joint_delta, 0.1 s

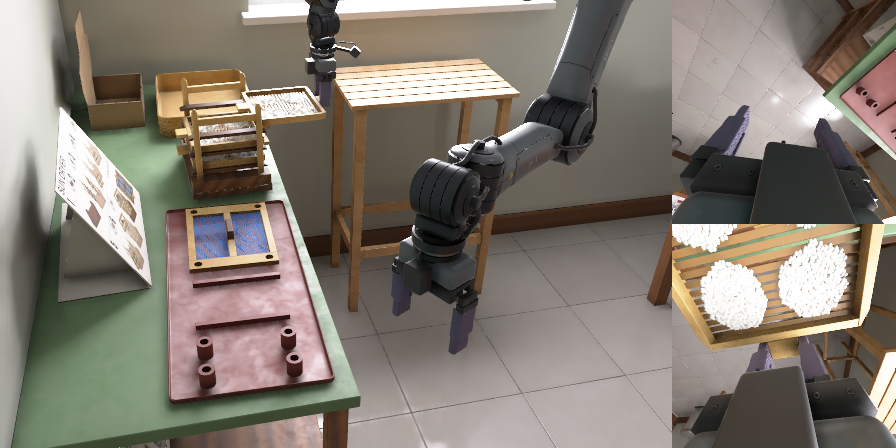R joints 8 90 -115 97 18 -6 113, -53 -576 192, 0 0 -100, -42 -91 0, 39. L joints 21 4 9 80 2 -102 -12, 545 338 309, 0 0 -100, 0 -100 0, 94. Torso joints 785. Base. Camera 1156 809 947, -57 -62 -53, -74 67 2

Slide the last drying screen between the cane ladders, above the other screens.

R530515541487432523508461 B500500500
